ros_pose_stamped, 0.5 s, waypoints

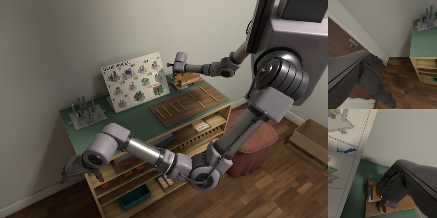R 492 -569 89, 1 1 -100, 35 -94 -1, 0, tips 21 44 80, 21 49 125, 5 43 75, -11 40 66, -27 38 60. L 595 427 259, 0 0 -100, -100 0 0, 96, tips 15 12 123, 26 -105 124, 5 -106 125, -16 -106 122, -40 -102 103. Base. Camera 216 776 954, 19 -73 -65, -97 -26 1
right_pose: {position: {x: 0.4924, y: -0.5690, z: 0.0887}, orientation: {x: -0.984, y: -0.179, z: -0.008, w: 0.005}}
right_gripper: {position: 0.0000}
right_thumb: {thumb_x: 0.0212, thumb_y: 0.0443, thumb_z: 0.0802}
right_index: {index_x: 0.0205, index_y: 0.0488, index_z: 0.1250}
right_middle: {middle_x: 0.0050, middle_y: 0.0434, middle_z: 0.0746}
right_ring: {ring_x: -0.0113, ring_y: 0.0402, ring_z: 0.0664}
right_little: {little_x: -0.0271, little_y: 0.0377, little_z: 0.0596}
left_pose: {position: {x: 0.5952, y: 0.4266, z: 0.2588}, orientation: {x: -0.707, y: 0.707, z: 0.000, w: 0.002}}
left_gripper: {position: 0.0960}
left_thumb: {thumb_x: 0.0150, thumb_y: 0.0120, thumb_z: 0.1231}
left_index: {index_x: 0.0259, index_y: -0.1054, index_z: 0.1244}
left_middle: {middle_x: 0.0050, middle_y: -0.1062, middle_z: 0.1253}
left_ring: {ring_x: -0.0161, ring_y: -0.1063, ring_z: 0.1217}
left_little: {little_x: -0.0397, little_y: -0.1020, little_z: 0.1032}
base: {forward: 0.0000, left: 0.0000, turn_left: 0.000}

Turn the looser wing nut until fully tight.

right_pose: {position: {x: 0.4764, y: -0.5778, z: 0.0883}, orientation: {x: -0.986, y: -0.164, z: 0.000, w: 0.000}}
right_thumb: {thumb_x: 0.0212, thumb_y: 0.0446, thumb_z: 0.0809}
right_index: {index_x: 0.0203, index_y: 0.0514, index_z: 0.1261}
right_middle: {middle_x: 0.0050, middle_y: 0.0435, middle_z: 0.0748}
right_ring: {ring_x: -0.0110, ring_y: 0.0402, ring_z: 0.0663}
right_little: {little_x: -0.0271, little_y: 0.0378, little_z: 0.0596}
left_pose: {position: {x: 0.5959, y: 0.4272, z: 0.2596}, orientation: {x: -0.707, y: 0.707, z: 0.000, w: 0.001}}
base: {forward: -0.0003, left: 0.0000, turn_left: -0.001}
